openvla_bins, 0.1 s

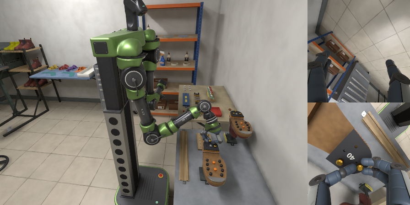R 338 240 981, 3 88 48, -68 -33 65, 9, tips 0 -13 128, 12 13 130, -12 12 130. L 49 -20 1738, 9 54 84, -78 56 -28, 126, tips 0 75 145, 12 -74 147, -12 -74 147. Base. Camera 1703, -3 -88 -48

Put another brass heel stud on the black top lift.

128 128 128 128 128 128 30 128 127 128 128 128 128 128 128 128 128 128 128 128 128 128 255 128 128 128 128 128 128 128 128 128 128 128 128
